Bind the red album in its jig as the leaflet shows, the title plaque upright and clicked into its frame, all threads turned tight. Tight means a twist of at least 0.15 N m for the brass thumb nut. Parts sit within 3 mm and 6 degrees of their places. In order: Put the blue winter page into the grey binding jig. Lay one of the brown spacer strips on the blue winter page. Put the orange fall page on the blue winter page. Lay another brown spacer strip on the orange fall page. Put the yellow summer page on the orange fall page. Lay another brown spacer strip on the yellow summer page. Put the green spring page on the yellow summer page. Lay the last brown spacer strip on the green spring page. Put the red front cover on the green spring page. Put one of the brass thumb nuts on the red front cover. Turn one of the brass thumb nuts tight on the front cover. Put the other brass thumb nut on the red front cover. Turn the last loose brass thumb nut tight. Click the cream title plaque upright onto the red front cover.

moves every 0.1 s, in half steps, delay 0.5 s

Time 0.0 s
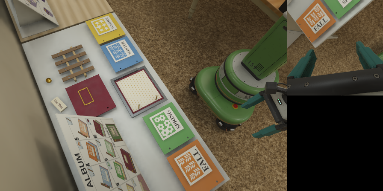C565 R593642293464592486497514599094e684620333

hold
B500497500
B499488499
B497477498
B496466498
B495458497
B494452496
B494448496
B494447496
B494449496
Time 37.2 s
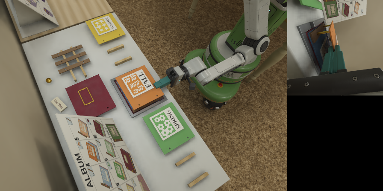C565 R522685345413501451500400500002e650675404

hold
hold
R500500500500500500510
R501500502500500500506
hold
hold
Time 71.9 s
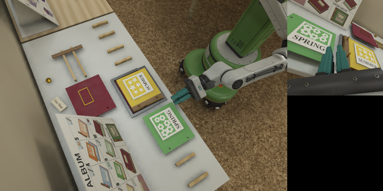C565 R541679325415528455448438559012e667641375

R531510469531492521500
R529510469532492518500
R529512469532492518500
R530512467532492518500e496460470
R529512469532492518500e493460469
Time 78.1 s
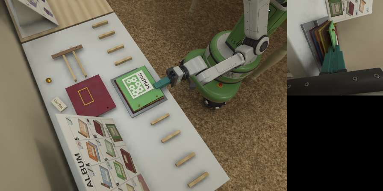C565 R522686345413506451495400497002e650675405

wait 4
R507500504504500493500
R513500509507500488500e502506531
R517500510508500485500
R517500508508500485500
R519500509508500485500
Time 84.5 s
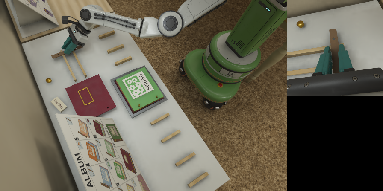C565 R415688394433564462451499587019e533638391

R574476451
R587490441
R589494440
R589498440
R589498438
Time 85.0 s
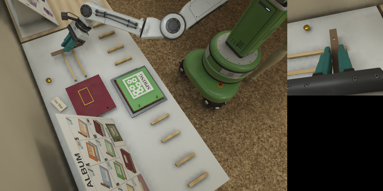C565 R418680392432563462451499587019e535637387

R589496440
R589496440
R589496440
R589498440
R589498440
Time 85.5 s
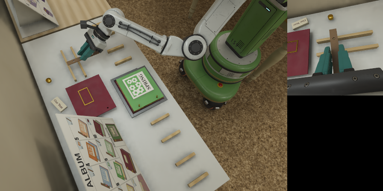C565 R440678377432563462451499587019e556645369

R589496438
R589496438
R589496440e597506490
R589496440e596502496
R587496439e595496499
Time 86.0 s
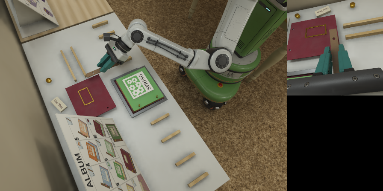C565 R464677361432563462451499587019e580650358

R587496439
R587496441
R587494441
R583500446e587456493
R558514461e562458491
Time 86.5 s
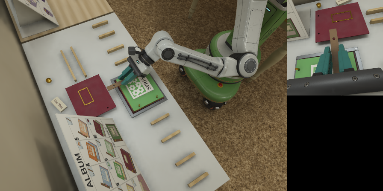C565 R488675344433564462451499587019e606652355

R532528479e534474495
R512522490e513488496
Re503494497
hold
hold
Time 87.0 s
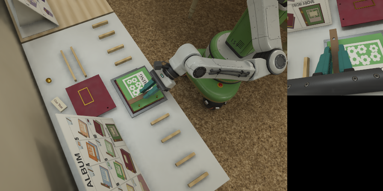C565 R510675329433564462450500587019e631645354

R501508502
R501516502501500502500
R500516500
R500514500
R500518500e500500500
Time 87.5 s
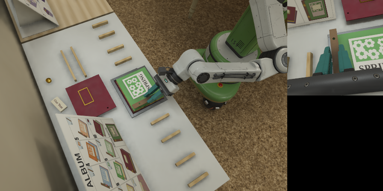C565 R513679327433564462451499587019e635642353

R500520500e501494498
R500512500e501494498
hold
hold
hold
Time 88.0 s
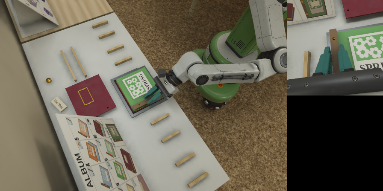C565 R513683327432563463451499587019e635643354

R500500500498500501510
R500500500498500501508
hold
hold
hold
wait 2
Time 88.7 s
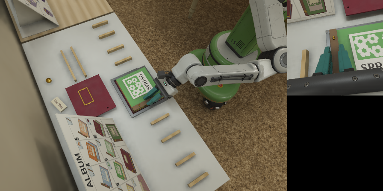C565 R513685327432563462451499587019e635643354

hold
R504470507
R501444512502500499540
R464452514501500498540
R421476514499500498540
R398488514499500498540e398506476
